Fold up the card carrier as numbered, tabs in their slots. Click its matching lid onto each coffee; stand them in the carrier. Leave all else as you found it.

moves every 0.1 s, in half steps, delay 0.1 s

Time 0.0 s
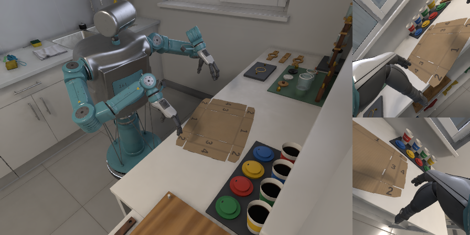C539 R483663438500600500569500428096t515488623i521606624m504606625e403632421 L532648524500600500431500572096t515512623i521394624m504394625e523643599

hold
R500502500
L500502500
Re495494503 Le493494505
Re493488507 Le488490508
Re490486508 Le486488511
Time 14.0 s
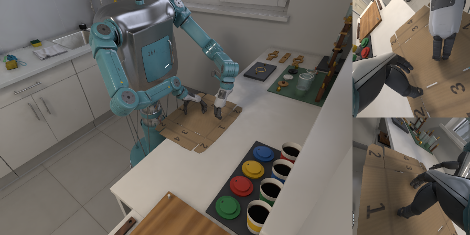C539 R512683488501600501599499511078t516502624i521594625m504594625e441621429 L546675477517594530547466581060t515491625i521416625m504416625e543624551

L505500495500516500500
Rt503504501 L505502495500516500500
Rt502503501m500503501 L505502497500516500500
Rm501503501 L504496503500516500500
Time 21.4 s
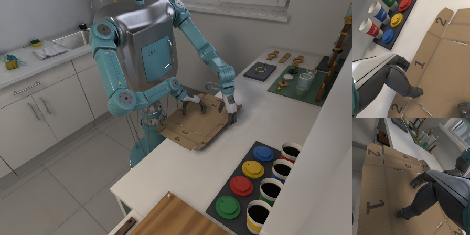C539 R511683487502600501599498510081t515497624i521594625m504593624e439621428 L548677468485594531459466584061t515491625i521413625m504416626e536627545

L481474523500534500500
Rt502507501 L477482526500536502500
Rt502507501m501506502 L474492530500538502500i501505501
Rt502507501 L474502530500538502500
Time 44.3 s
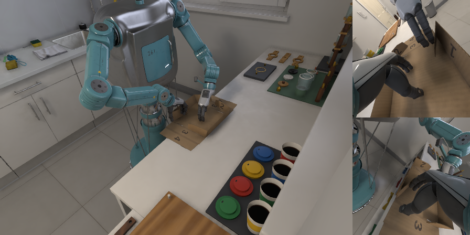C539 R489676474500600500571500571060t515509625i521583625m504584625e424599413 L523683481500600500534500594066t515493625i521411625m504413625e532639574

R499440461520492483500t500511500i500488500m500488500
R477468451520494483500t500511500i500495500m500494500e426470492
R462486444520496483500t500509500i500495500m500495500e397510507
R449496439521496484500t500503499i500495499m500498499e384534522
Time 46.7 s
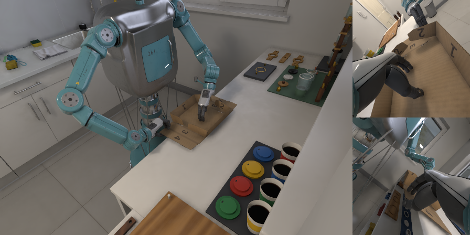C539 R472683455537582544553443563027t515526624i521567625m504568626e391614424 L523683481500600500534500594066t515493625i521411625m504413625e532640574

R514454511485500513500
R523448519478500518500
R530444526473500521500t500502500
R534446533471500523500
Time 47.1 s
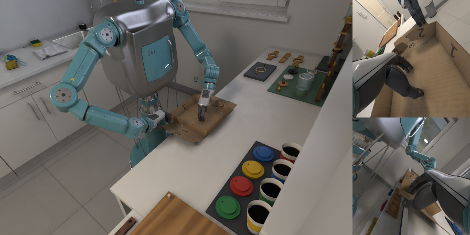C539 R475674457529589535557454568027t515525624i521567625m504568626e389607421 L523683481500600500534500594066t515493625i521411625m504413625e532639574

R537452540473500525500t499501500i500498500m500497499
R541464542473500525500t500508498i500496499
R539474540471500525500t501517495i500490497m500494498
R533484531471502525500t502528490i499484494m500491497
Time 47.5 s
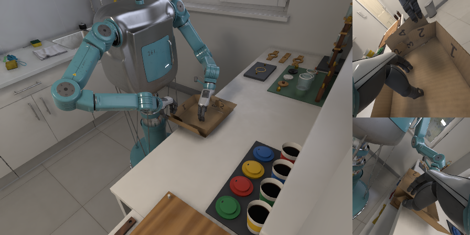C539 R481665464513598516562479576024t515526624i521565625m504566625e398601416 L523683481500600500534500594066t515493625i521411625m504413625e532639574

R524488523473502523500t504534484i499479491m500489495
R514494511483502515500t503525487
R507496503493502505500t503520490i500484493m500493498
Rt502517492i500485494m500495499
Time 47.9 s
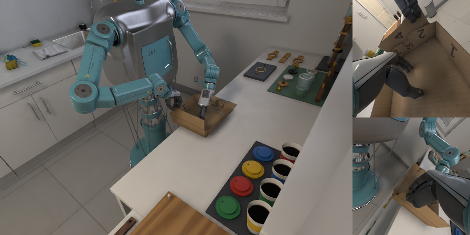C539 R486663469498600498564503577000t517545619i520556622m504557622e412604414 L524683481500600500534500594066t515493625i521411625m504413625e532639574

Rt502519490i498483493m501494498
Rt502523487i496483492m501493497
Rt503527485i498479490m501491496
Rm500491497
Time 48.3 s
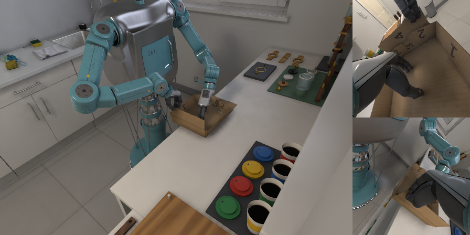C539 R486662469498600497564504577000t517544620i521555623m505556622e413604414 L523683481500600500534500594066t515493625i521411625m504413625e532639574

Rt502528485m500491497
Rt502529484i496478489m500490496
hold
hold
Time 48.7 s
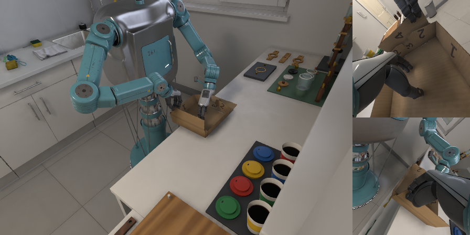C539 R486662469498600497564503577000t517544621i522554623m505555624e413604414 L523683481500600500534500594066t515493625i521411625m504413625e532639574

hold
R500504498497500504500
R501508496493500507500
R497512493490500508500t503529483i497477488m500490495
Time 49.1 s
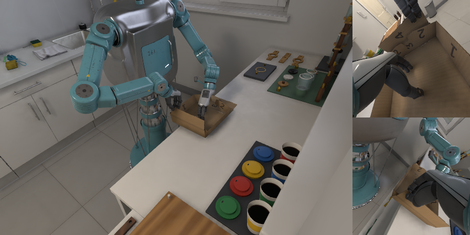C539 R486662469497600496564505577000t517544621i522554624m505555624e413604414 L523683481500600500534500594066t515493625i521411625m504413625e532639574

R494520489490500508500
R494528489490500510500
R496536491488500510500
R497540493490500508500
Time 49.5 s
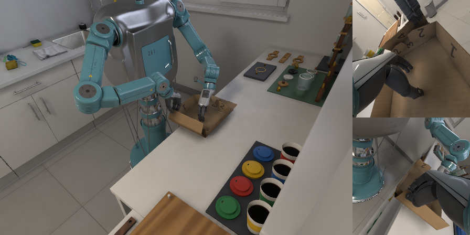C539 R484666467491599489563515576000t517544621i522554624m505555624e415604414 L523683481500600500534500594066t515493625i521411625m504413625e532639574

R497538493493500507500t502522489i498482491m500492496e514508503
R499526496t501508497i499493497m500497498
R500512498498500502500t500499500i501500500m500500499
Rt500499500i501501500m500501500
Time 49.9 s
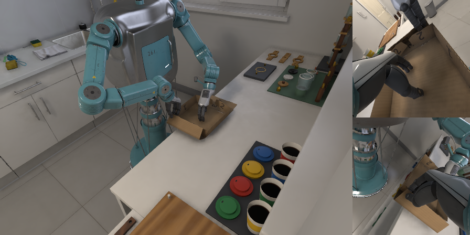C539 R483671466487598484563520575000t517544621i521555624m505555624e418606415 L523683481500600500534500594066t515493625i521411625m504413625e532640574

Rt500498500i500501500m500502500
R502506500t500498500i500502500m500502500
Rt500496500i500503500m500504500
Rm500505500
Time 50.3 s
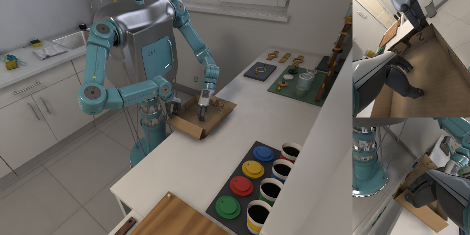C539 R484671466487598484563521575001t517541621i522557625m505557624e418606415 L523683481500600500534500594066t515493625i521411625m504413625e532640574

R498498498502500498500t499495501i500502500m500506501
R492474488512500490500t498491502i500505500m500509502
R484448479524500482500t498489503
R480442466531500477500t498489503i499504501m499502501
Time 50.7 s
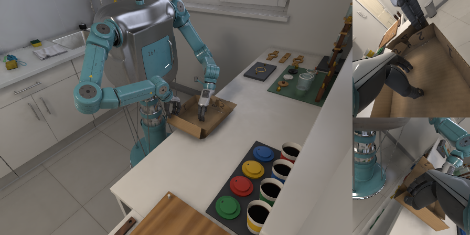C539 R482668464492599489564513576015t516533623i522561625m505565625e415604414 L523683481500600500534500594066t515493625i521411625m504413625e532640574

R484450454531498475500t499494501i499505500m499501500
R490472437529500475500i499505500m499502500
R494494424529500475500i500504500
R499512418531500475500
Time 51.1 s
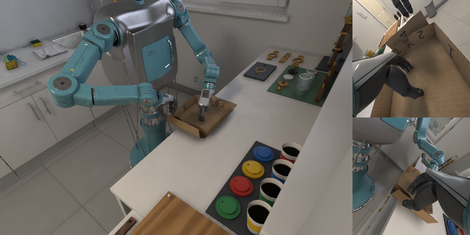C539 R480659455510599511563485576027t515525624i521567625m504568625e397595414 L523683481500600500534500594066t515493625i521411625m504413625e532640574

R509524422531500475500
R526544438529500475500
R539560457527500475500
R531544477518500483500
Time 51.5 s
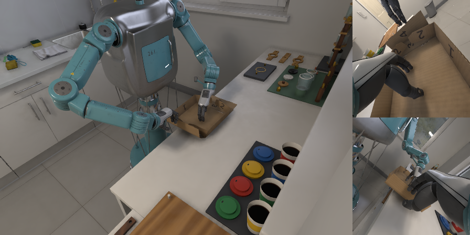C539 R484665441527591533558458570028t515525624i521568625m504569625e395600416 L523683481500600500534500594066t515493625i521411625m504413625e532640574

hold
R502502498
hold
hold
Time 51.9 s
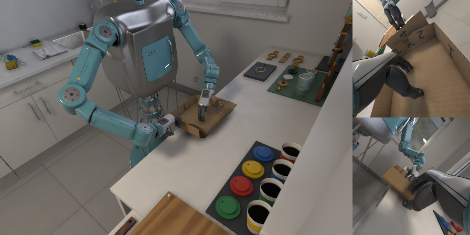C539 R486669439532587537556451567028t515525624i521568625m504569625e400607418 L523683481500600500534500594066t515493625i521411625m504413625e532640574

hold
hold
R502502498
R503502496
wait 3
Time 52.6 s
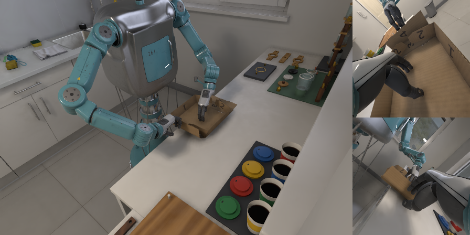C539 R486669439531587537556452567028t515525624i521568625m504569625e400607418 L523683481500600500534500594066t515493625i521411625m504413625e532640574

R520498522507500495500
R538494544512500492500
R547492554509500494500e524516505
R545492553502500498500
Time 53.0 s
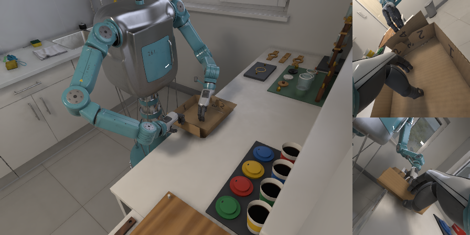C539 R491668445535584541554446565028t515525624i521568625m504569625e402610419 L523683481500600500534500594066t515493625i521411625m504413625e532640574

R545502551495500503500
R541516549491500506500
R534526537488500508500
R523530527488500510500i500501500
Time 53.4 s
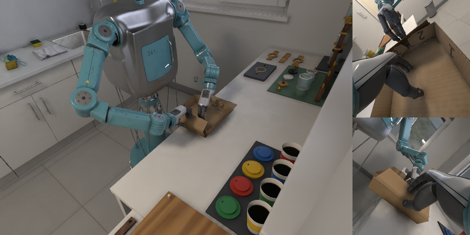C539 R500669455532587538555450567029t515525624i521569625m504569625e408612419 L523683481500600500534500594066t515493625i521411625m504413625e532639574

R517526520485500513500t500501500i500499500m500499500
R513518515482500517500
R509510508488500512500e523480488
Re510488492
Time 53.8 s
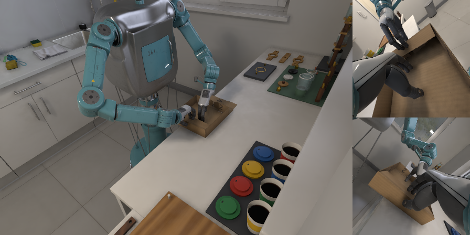C539 R503674459524593528559463571028t515526624i521568625m504569625e415611418 L523683481500600500534500594066t515493625i521411625m504413625e532639574

R499492496
R497482493
R500492498m501499501
R504512503
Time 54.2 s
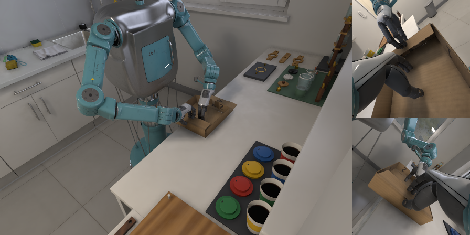C539 R503672458523593527560464572027t515526624i521568625m504568625e415609416 L523683481500600500534500594066t515493625i521411625m504413625e532640574

R504522503495500505500t501505499i500497500m500499500
R502520502488500510500t501510498i500494499m500497499
Rt500506499i500497499m500498499
R502506500i500497499m500497499
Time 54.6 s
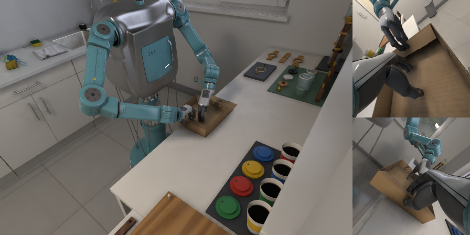C539 R503675459520595523561470573022t515530624i521565625m504568625e417608416 L523683481500600500534500594066t515493625i521411625m504413625e532640574

hold
Rt500501500i500499500m500499500
hold
R502506498498500502500t501504500i500498500m500498500
R500512498495500505500t501504499
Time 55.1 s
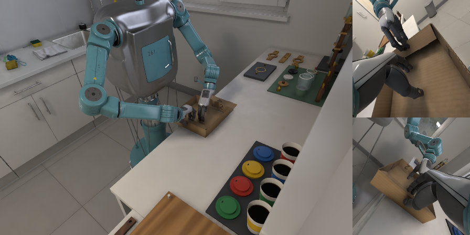C539 R503675459519596522561471573022t515529624i521566625m504567625e418608416 L523683481500600500534500594066t515493625i521411625m504413625e532640574

R500516498495500505500t501504499i500497499m500497499
R500518498
R500518498495500507500
R502516498485500513500
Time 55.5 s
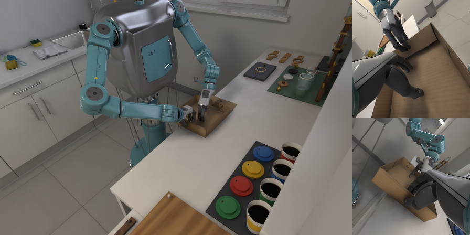C539 R503677458517597520562474574018t516532623i521564624m504565624e419607416 L523683481500600500534500594066t515493625i521411625m504413625e532640574

R504514499478500518500t500502500i500498500e543466490
R504512499476500520500t500503500i499497500e549462491
R505508497481500515500t500504499i499496499m500499500e540472495
R503506496t500505499i500495499m500498500
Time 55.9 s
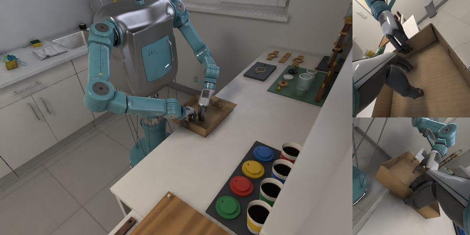C539 R503679458506600507564491577016t516533623i521564624m504565624e427602414 L523683481500600500534500594066t515493625i521411625m504413625e532639574

Rt500505499i500494499m500497500
R501502496500500502500t500506499i500494499
Rt500507498i499493498m500497499
R500504498t500509497i499491497m500496498
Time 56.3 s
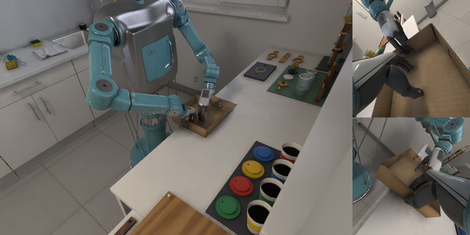C539 R503679458503600503564496577012t516535623i521562625m504563625e429600414 L523683481500600500534500594066t515493625i521411625m504413625e532639574

Rt500510497i499490497m500495498
Ri500490497
Rt500512496i500489497m500495499
hold
Rt500514495i499489496m500495498
R501504496
Rt501516494i499487496m500494498
R501504496502500498500
R499504494510500492500t501518493i500486495m500493497
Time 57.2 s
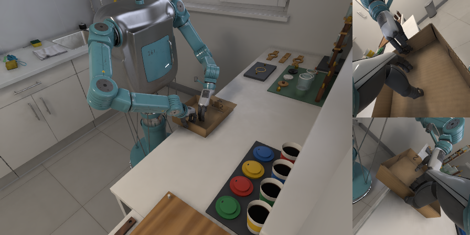C539 R503680458502600503564497577010t516536623i520561624m504562624e429600414 L523683481500600500534500594066t515493625i521411625m504413625e532639574

R498502491520500483500
R496502491524500480500t501519492i500485494
R496502491527502479500
R496500491527500477500t501519492i499483493m501491496
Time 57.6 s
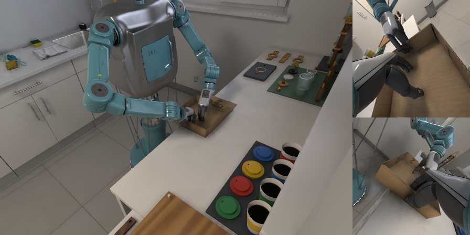C539 R503680458511598514563482576009t516537623i521561625m504562625e423605415 L523683481500600500534500594066t515493625i521411625m504413625e532639574

R496500491525500478500
R499498494515500487500t501519492i498482493
R501496496t501520492i498480492m500489495
Rt502520491m500489495
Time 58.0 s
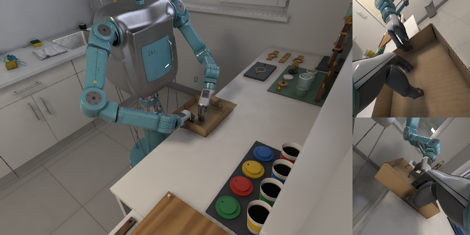C539 R502680457524593529559462571005t516540621i521560625m504561624e416613419 L523683481500600500534500594066t515493625i521411625m504413625e532639574

Rt502522491i500481492m500490496
Rt503522490i501482492
Rt503524489i501481491m501490496
R504498501490500508500t503526488i499479491m501489495
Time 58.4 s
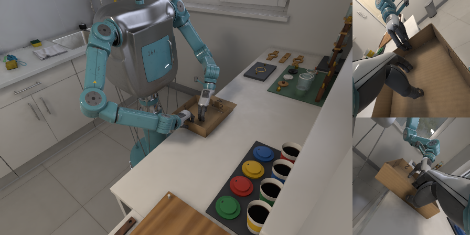C539 R502680457524592529559462571001t515541622i521557624m504558624e415613419 L524683481500600500534500594066t515493625i521411625m504413625e532639574

R505500505480500517500t502527487
R503502507475500522500t501528485i494480490e541450475
R505504505473500521500t502529485i497479489m501489495
R507506505473500523500t503530484i498478488m501489494
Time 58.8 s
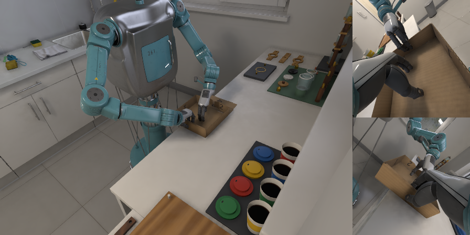C539 R502680457515597518562476575000t515541622i521556625m504557624e420607416 L523683481500600500534500594066t515493625i521411625m504413625e532639574

R505508505475500522500
R504508503483500515500t503532482
hold
R500508498
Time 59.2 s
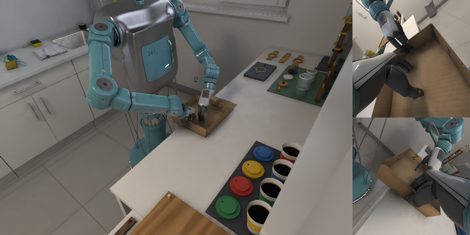C539 R503680457502600502564497577000t516540623i522554624m505555623e430599413 L524683481500600500534500594066t515493625i521411625m504413625e532639574

hold
hold
Rt501518492i498489495m500495497
Rt499500500i500499500m500499500
Rt500499500i500501500m500501500
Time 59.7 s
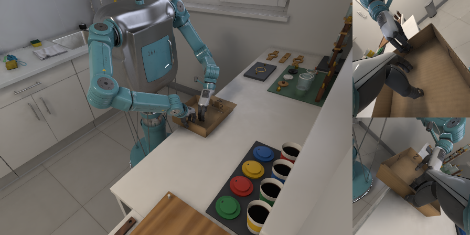C539 R503680457501600501564498577001t516539623i522555624m505556623e430598413 L523683481500600500534500594066t515493625i521411625m504413625e532639574

Rt500499500i500502500m500502500
Rt500499500i500502500m500502500
Rt500498500i500502500m500503500
Rt499492500i500507500m500508501
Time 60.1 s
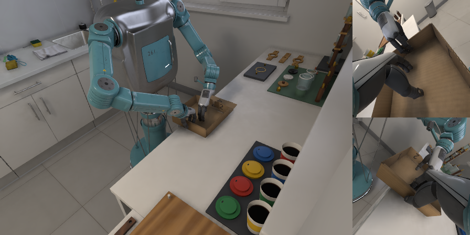C539 R503680457501600501564498577006t516537623i522558624m505558623e431599413 L524683481500600500534500594066t515493625i521411625m504413625e532639574

Rt499492501i500509501m499508502
Ri499506501m499505502
Ri499502501m499501501
hold
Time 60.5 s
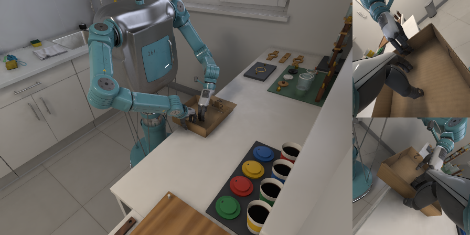C539 R503681457501600501564499577022t515529624i522566625m504566625e431599413 L524683481500600500534500594066t515493625i521411625m504413625e532639574

hold
R500460500t500494500i500505500m500505500 L503500507t500502500
R504424503498502502500t500489500i500511500m500511500 L504472511500502502500t500498500i500504501m500503501
R520434522498514502500t500484500i500515500m500516500 L514434521498512502500t500492500i500510501m501510501
R536468546500526502500t500483500i500517500m500517500e540480504 L528414536496522501500t500490500i500513500m500512500
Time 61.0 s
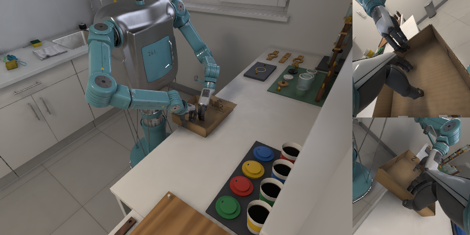C539 R503673457501600500565499576032t515523624i522570626m504570625e429595412 L524681482500600501534499594067t515494625i521412625m504412625e533639575

R544496555500532502500t500486500i500514500m500514500 L541432563489526506500t500490500i500511500m500512500
R543510551500532500500 L546458586483528513500t500490500i500511500m500513500
R538520548500532498500 L547474603479528514500t500491500i500505500m500505500
R533532539502530498500 L547482605477526516500t500495500i500506500m500505500
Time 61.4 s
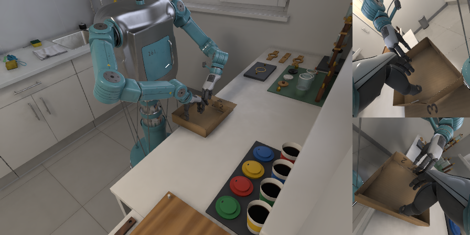C539 R511670467500600499579501562067t515506624i522588626m504588625e438594414 L531667494495600493550508586040t515482625i521427626m504427626e541632587

R520556522502518500500 L541498606476520518500t500496500
R507574507500506500500 L533516604473514521500t500493498i500506499m500503499e472480592
R500566502 L521532602471508523500t502478494i500515496m500508498
R498546500 L510544596471504523500t500499500i501500500m500501500
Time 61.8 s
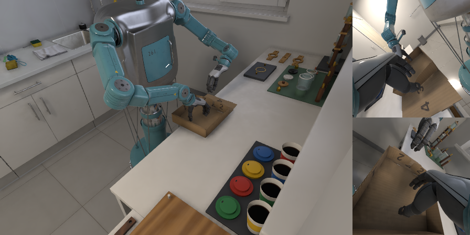C539 R516680472500600500586500550070t515505624i522589626m504589625e442605419 L539665516481595477560530574027t515475624i521433626m504432625e540625609

R496528497 L503556580473500521500m500498501
L499568557476500520500i500492502
L493572523485500513500
Ri499503500m500502501 L490568498493502507500
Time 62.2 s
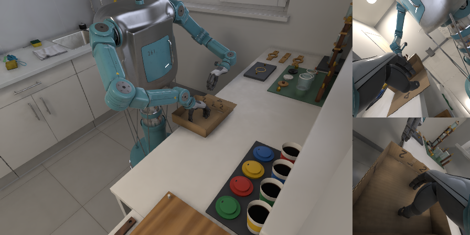C539 R516683473501600500586499550070t515502624i521587626m504588625e442607420 L539674531468586461555551566022t515471624i521435625m504433625e530627618

Rt501503501 L494542491
Rm500503501 L499516494500500500500
Rt501504501i499504500
hold
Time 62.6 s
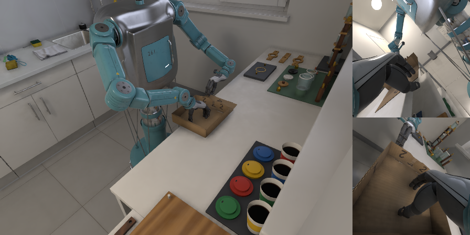C539 R516683473501600500586499551070t515502624i521588626m504588625e442607420 L537685532463582456552558563026t515473624i521433626m504432626e527632613

Rt501504500m500504501
Rt501504500i500504499 L497502493
Rt501505500 L490502486
Ri500504499m500504501 L486500479
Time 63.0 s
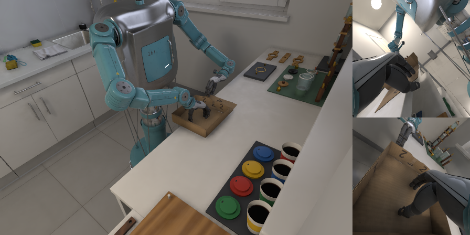C539 R516683473501600500586499551072t515503624i521590625m504588625e442607420 L537685531463582456552557563026t515473624i521433626m504432626e527632613

Ri500499500 L484496479
Rt501506501 L487486481
Ri500497501m500505502 L494476489
Rt501507501 L498464491505500497500
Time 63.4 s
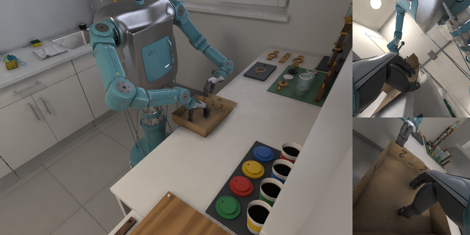C539 R516683473501600500586499551072t515503624i521591625m504588625e442607420 L534683527464582456553557563027t515474625i521433626m504432626e526633612

L494456487512500492500
Rm499506502 L490450480519500485500
L483446470524500480500
Rt501508501 L477446463527502477500t500498500
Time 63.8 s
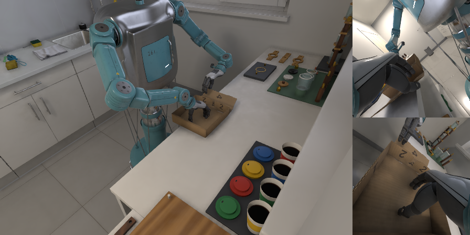C539 R516683473501600500586499551071t515503624i521590626m504588625e442607420 L532674525470589465557546568027t515475625i521433626m504432626e529629616

Rm499506502 L471450458529500477500
Ri500499500m499507502 L468458453529500477500t500495499i500502499m500501499
R494528497t501505500m499504501 L468468453529500477500t500490498i500506499m500503499
Rt500507500i500497500m500499500 L471478458529500477500t501480495i500512497m500506498
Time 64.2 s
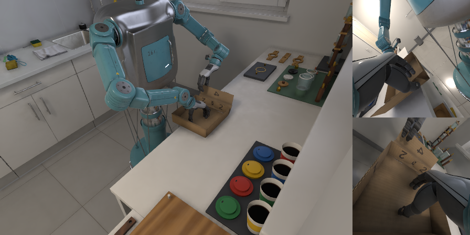C539 R516683473501600500586499551071t515503625i521589626m504589625e442607420 L526664517487598485564520575025t516473625i521434625m504433625e538625611

Rt501511500i500494500m500497500 L478486467529498477500t503470488i499519493m500510496
Rt501513500i500493500 L486492479522498482500t504466483i499521490m501512495
Rt501511500i500495500m500499500 L494496489t503479489i500513494m501507497
Rt500509500i500497500 L501496496502500498500t502485493i500513495m500504500
